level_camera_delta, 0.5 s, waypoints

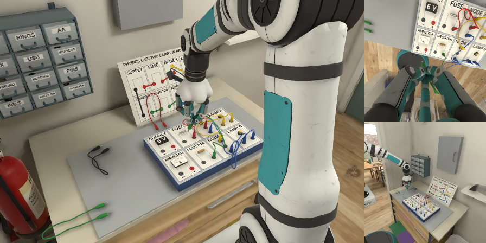R 38 528 659, -2 100 -1, 99 1 -12, 1, tips 0 -8 146, 9 -2 147, 5 8 148, -5 7 147, -8 -2 146. Base. Camera 811, 1 63 77, 100 -1 0

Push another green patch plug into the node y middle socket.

R600501569500544498499t500516489i486503491m488487490r508488492l515506489 B500500500
